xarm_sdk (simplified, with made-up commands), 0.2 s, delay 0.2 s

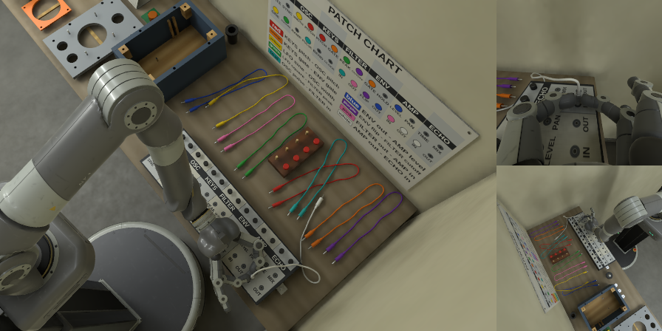R 358 -369 74, -11 -94 -32, -99 12 0, 6, tips 0 -17 158, 30 94 176, 0 12 161, -30 95 177. Base. Camera 311 -425 1184, 23 22 -95, 66 -75 -2
arm.set_servo_cartesian([358.3, -368.5, 74.2, 179.9, -71.1, -96.6])
arm.set_gripper_position(34)
arm.move_thumb(0.0, -17.1, 158.3)
arm.move_index(30.3, 94.0, 176.2)
arm.move_middle(0.0, 12.3, 161.1)
arm.move_ring(-30.3, 94.6, 176.5)
base.move(0.0, 0.0, 0.0)

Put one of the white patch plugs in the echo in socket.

arm.set_servo_cartesian([358.6, -369.5, 74.2, 179.9, -71.1, -96.7])
arm.set_gripper_position(72)
arm.move_thumb(0.0, -19.1, 158.3)
arm.move_index(30.3, 117.8, 162.3)
arm.move_middle(0.0, 17.1, 160.1)
arm.move_ring(-30.3, 119.9, 161.4)
base.move(-0.2, 0.0, 0.0)
